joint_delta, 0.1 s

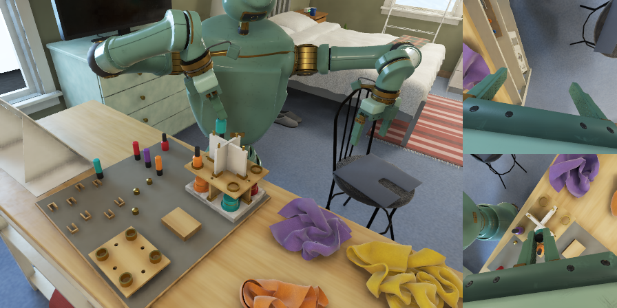R joints 121 34 -76 87 -100 115 -73, 531 -102 285, -5 41 -91, 99 11 -1, 13. L joints 133 67 -104 110 145 -120 106, 477 344 174, 0 0 -100, -38 92 0, 110. Torso joints 200. Camera 1190 -161 634, -81 11 -58, 10 99 5

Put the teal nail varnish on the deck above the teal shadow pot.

R481455490437464454572487
